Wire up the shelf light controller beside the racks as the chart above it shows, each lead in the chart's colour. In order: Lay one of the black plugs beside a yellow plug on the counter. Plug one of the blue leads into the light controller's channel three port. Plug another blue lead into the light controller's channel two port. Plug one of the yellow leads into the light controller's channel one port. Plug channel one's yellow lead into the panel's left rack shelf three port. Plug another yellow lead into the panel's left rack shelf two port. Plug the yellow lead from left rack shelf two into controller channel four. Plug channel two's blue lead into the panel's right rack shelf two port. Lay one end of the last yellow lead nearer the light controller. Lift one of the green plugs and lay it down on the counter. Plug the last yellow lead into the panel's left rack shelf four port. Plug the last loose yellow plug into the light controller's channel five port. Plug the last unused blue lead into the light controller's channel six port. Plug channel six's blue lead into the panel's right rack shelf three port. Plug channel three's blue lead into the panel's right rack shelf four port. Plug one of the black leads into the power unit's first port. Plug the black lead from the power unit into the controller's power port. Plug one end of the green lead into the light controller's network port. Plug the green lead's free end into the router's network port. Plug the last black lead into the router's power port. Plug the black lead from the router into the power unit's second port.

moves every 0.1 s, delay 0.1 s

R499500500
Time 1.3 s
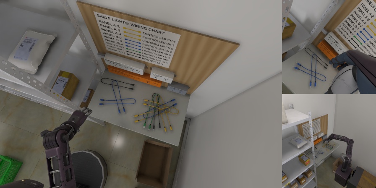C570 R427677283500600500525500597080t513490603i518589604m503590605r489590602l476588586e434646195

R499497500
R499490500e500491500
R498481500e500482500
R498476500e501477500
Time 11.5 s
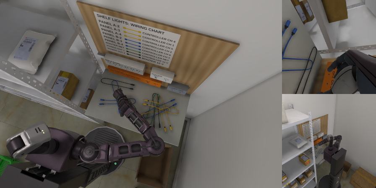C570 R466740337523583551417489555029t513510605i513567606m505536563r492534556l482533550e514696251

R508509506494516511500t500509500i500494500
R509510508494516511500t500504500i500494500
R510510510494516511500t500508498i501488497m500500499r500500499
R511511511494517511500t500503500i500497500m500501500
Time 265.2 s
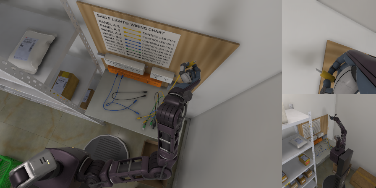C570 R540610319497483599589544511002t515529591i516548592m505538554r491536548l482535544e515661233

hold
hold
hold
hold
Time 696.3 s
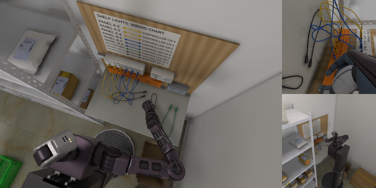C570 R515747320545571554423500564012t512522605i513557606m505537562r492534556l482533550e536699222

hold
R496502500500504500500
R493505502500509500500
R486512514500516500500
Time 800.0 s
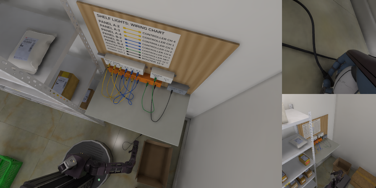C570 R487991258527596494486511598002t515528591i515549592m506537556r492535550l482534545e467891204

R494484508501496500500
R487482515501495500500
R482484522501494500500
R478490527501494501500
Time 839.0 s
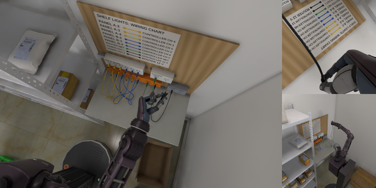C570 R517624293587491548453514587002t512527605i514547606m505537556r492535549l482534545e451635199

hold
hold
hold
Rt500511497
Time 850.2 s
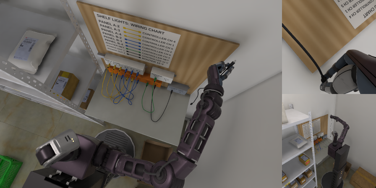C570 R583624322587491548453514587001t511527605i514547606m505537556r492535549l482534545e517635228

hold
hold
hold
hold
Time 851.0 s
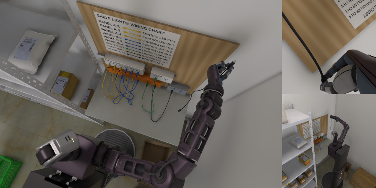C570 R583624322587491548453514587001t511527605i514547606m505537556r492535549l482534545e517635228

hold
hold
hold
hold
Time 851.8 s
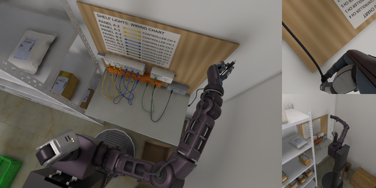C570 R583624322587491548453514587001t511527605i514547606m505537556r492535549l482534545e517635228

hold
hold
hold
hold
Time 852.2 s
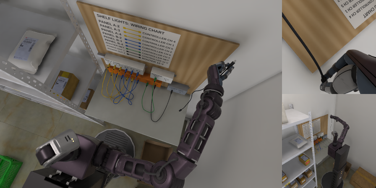C570 R583624322587491548453514587001t511527605i514547606m505537556r492535549l482534545e517635228

hold
hold
hold
hold
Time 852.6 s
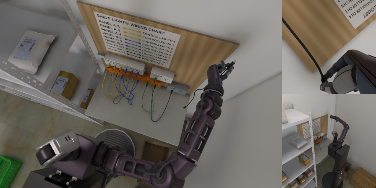C570 R583624322587491548453514587001t511527605i514547606m505537556r492535549l482534545e517635228

hold
hold
hold
hold
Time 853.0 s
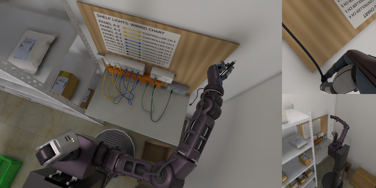C570 R583624322587491548453514587001t511527605i514547606m505537556r492535549l482534545e517635228

hold
hold
hold
hold
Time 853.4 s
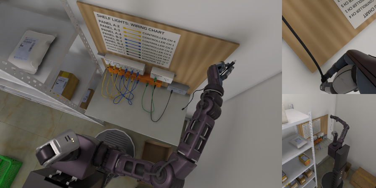C570 R583624322587491548453514587001t511527605i514547606m505537556r492535549l482534545e517635228

hold
hold
hold
hold
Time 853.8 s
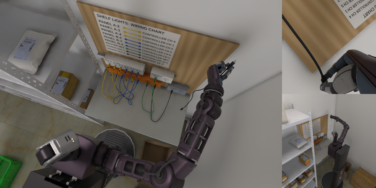C570 R583624322587491548453514587001t511527605i514547606m505537556r492535549l482534545e517635228

hold
hold
hold
hold
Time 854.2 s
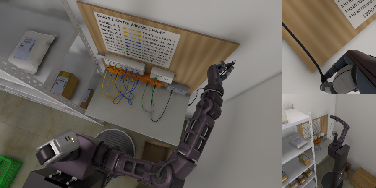C570 R583624322587491548453514587001t511527605i514547606m505537556r492535549l482534545e517635228

hold
hold
hold
hold
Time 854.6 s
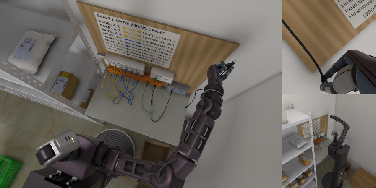C570 R583624322587491548453514587001t511527605i514547606m505537556r492535549l482534545e517635228

hold
hold
hold
hold
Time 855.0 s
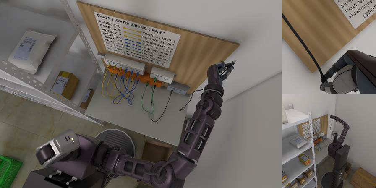C570 R583624322587491548453514587001t511527605i514547606m505537556r492535549l482534545e517635228

hold
hold
hold
hold
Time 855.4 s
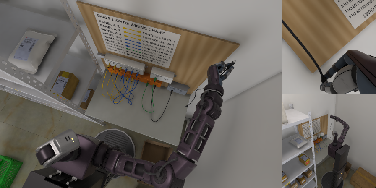C570 R583624322587491548453514587001t511527605i514547606m505537556r492535549l482534545e517635228

hold
hold
hold
hold
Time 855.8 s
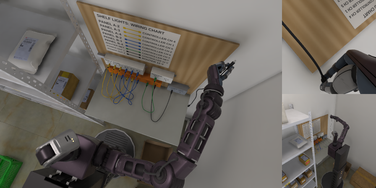C570 R583624322587491548453514587001t511527605i514547606m505537556r492535549l482534545e517635228

hold
hold
hold
hold
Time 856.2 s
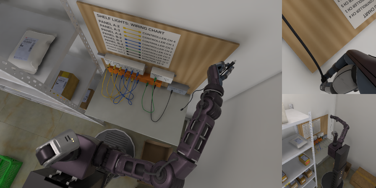C570 R583624322587491548453514587001t511527605i514547606m505537556r492535549l482534545e517635228

hold
hold
hold
hold
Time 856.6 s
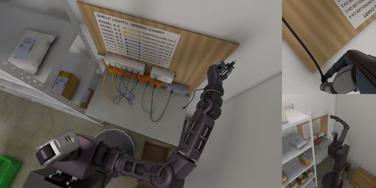C570 R583624322587491548453514587001t511527605i514547606m505537556r492535549l482534545e517635228

hold
hold
hold
hold
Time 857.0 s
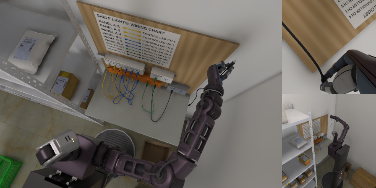C570 R583624322587491548453514587001t511527605i514547606m505537556r492535549l482534545e517635228

hold
hold
hold
hold
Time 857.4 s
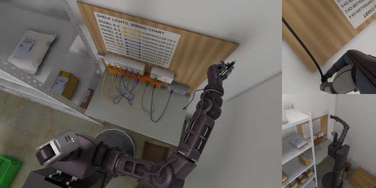C570 R583624322587491548453514587001t511527605i514547606m505537556r492535549l482534545e517635228

hold
hold
hold
hold
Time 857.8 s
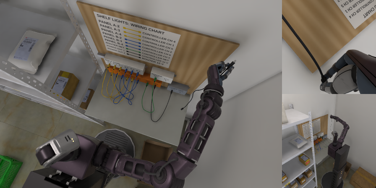C570 R583624322587491548453514587001t511527605i514547606m505537556r492535549l482534545e517635228

hold
hold
hold
hold
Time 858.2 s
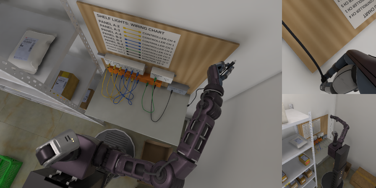C570 R583624322587491548453514587001t511527605i514547606m505537556r492535549l482534545e517635228

hold
hold
hold
hold
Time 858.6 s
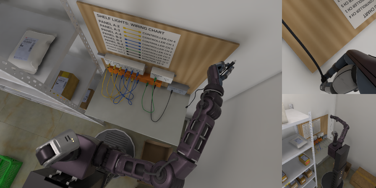C570 R583624322587491548453514587001t511527605i514547606m505537556r492535549l482534545e517635228

hold
hold
hold
hold
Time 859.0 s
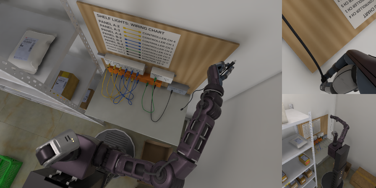C570 R583624322587491548453514587001t511527605i514547606m505537556r492535549l482534545e517635228

hold
hold
hold
hold
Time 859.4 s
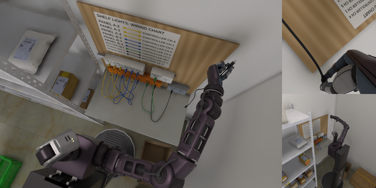C570 R583624322587491548453514587001t511527605i514547606m505537556r492535549l482534545e517635228

hold
hold
hold
hold
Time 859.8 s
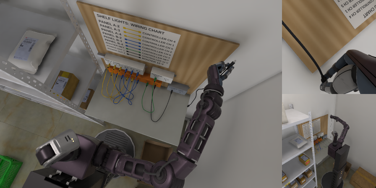C570 R583624322587491548453514587001t511527605i514547606m505537556r492535549l482534545e517635228

hold
hold
hold
hold
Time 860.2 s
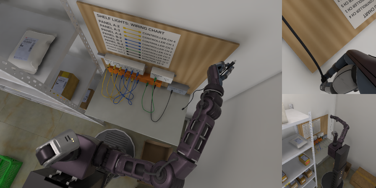C570 R583624322587491548453514587001t511527605i514547606m505537556r492535549l482534545e517635228

hold
hold
hold
hold
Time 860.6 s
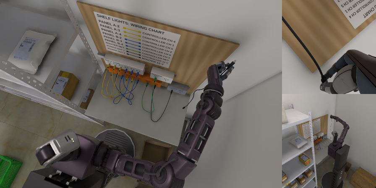C570 R583624322587491548453514587001t511527605i514547606m505537556r492535549l482534545e517635228

hold
hold
hold
hold
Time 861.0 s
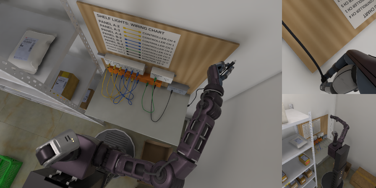C570 R583624322587491548453514587001t511527605i514547606m505537556r492535549l482534545e517635228

hold
hold
hold
hold
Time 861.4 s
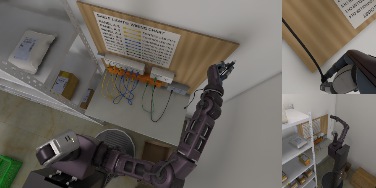C570 R583624322587491548453514587001t511527605i514547606m505537556r492535549l482534545e517635228

hold
hold
hold
hold
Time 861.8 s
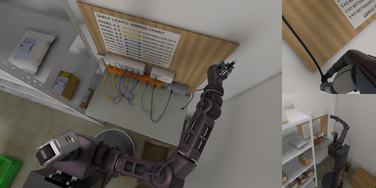C570 R583624322587491548453514587001t511527605i514547606m505537556r492535549l482534545e517635228

hold
hold
hold
hold
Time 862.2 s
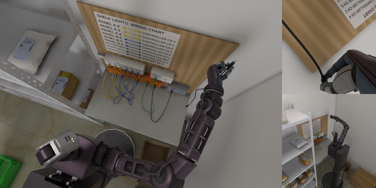C570 R583624322587491548453514587001t511527605i514547606m505537556r492535549l482534545e517635228

hold
hold
hold
hold
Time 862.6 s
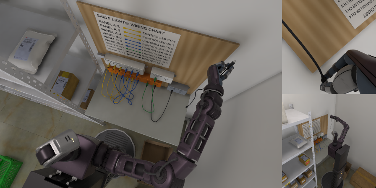C570 R583624322587491548453514587001t511527605i514547606m505537556r492535549l482534545e517635228

hold
hold
hold
hold
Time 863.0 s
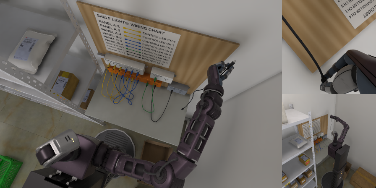C570 R583624322587491548453514587001t511527605i514547606m505537556r492535549l482534545e517635228

hold
hold
hold
hold
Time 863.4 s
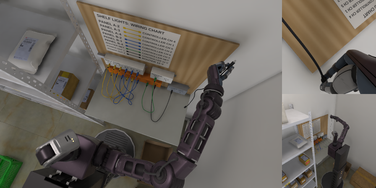C570 R583624322587491548453514587001t511527605i514547606m505537556r492535549l482534545e517635228

hold
hold
hold
hold
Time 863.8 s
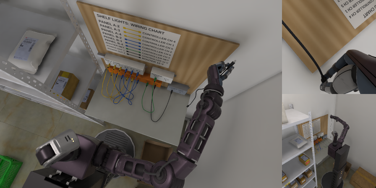C570 R583624322587491548453514587001t511527605i514547606m505537556r492535549l482534545e517635228

hold
hold
hold
hold
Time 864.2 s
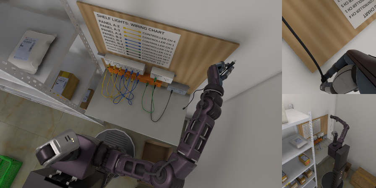C570 R583624322587491548453514587001t511527605i514547606m505537556r492535549l482534545e517635228

hold
hold
hold
hold
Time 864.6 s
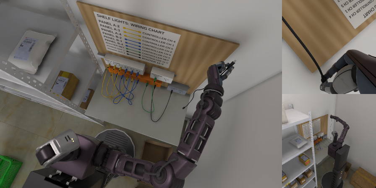C570 R583624322587491548453514587001t511527605i514547606m505537556r492535549l482534545e517635228

hold
hold
hold
hold
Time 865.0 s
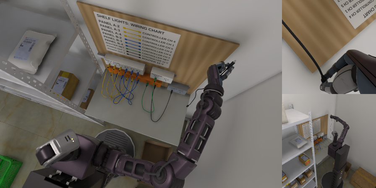C570 R583624322587491548453514587001t511527605i514547606m505537556r492535549l482534545e517635228

hold
hold
hold
hold
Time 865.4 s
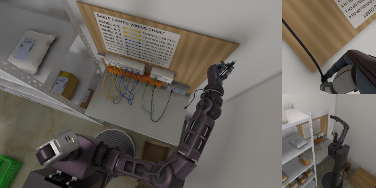C570 R583624322587491548453514587001t511527605i514547606m505537556r492535549l482534545e517635228

hold
hold
hold
hold
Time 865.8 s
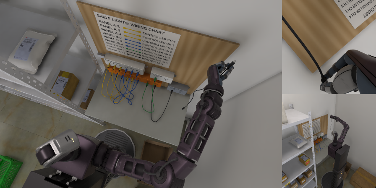C570 R583624322587491548453514587001t511527605i514547606m505537556r492535549l482534545e517635228

hold
hold
hold
hold
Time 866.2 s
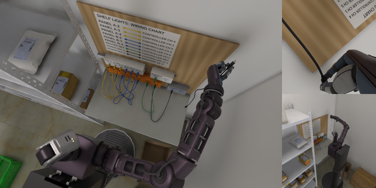C570 R583624322587491548453514587002t511527605i514547606m505537556r492535549l482534545e517635228

hold
hold
hold
hold
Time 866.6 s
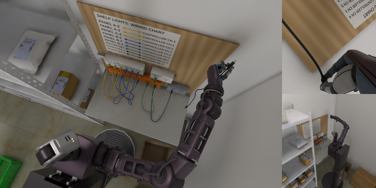C570 R583624322587491548453514587001t511527605i514547606m505537556r492535549l482534545e517635228

hold
hold
hold
hold
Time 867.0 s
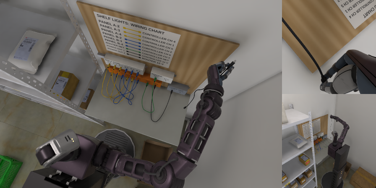C570 R583624322587491548453514587001t511527605i514547606m505537556r492535549l482534545e517635228

hold
hold
hold
hold
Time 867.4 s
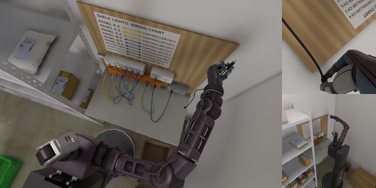C570 R583624322587491548453514587002t511527605i514547606m505537556r492535549l482534545e517635228

hold
hold
R495510503498499502500
R492521505496498504500
R489533508495497507500
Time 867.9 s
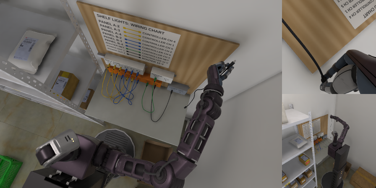C570 R582625322587492548453514587002t511527605i514547606m505537556r492535549l482534545e517635228

R488539508493496508500
R488541499492496509500
R489538487491495510500t502512496
R489536476491495511500t502513496i501489497m500501499r500501499
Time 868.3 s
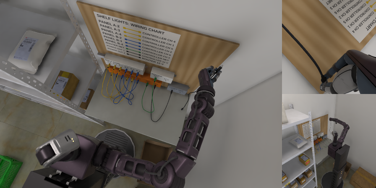C570 R578640325585505553447516583001t511527605i514547606m505537556r492535549l482534545e518636227

R489536471490495511500t503515495i502487496l500501499
R489534469490495510500t503516495i502486495m500501498r500501498
R489533469490494510500t503517494i502484494l500501499
R488533469490494509500t503517494i502483494l500500499
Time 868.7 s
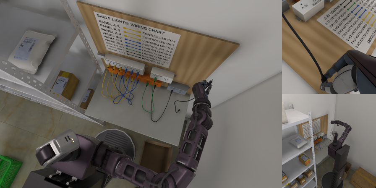C570 R574656314579524557439518577001t511528605i515547607m505538554r492536548l482535544e517638217

R488533469490495509500m500500499
R488533469490495508500
R488533470491495508500t505516494i495484493
R488534470491494507500t509515495i494485493
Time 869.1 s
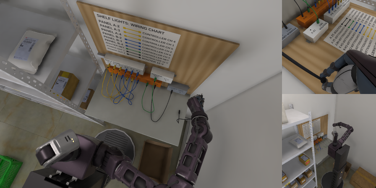C570 R569669302571540558431519570000t508531604i523543606m505538553r492536547l482535543e515641208

R488535471491494507500t507512496i494487494
R487535471492495507500
R486534470492495506500i499482493
R485531468492495505500
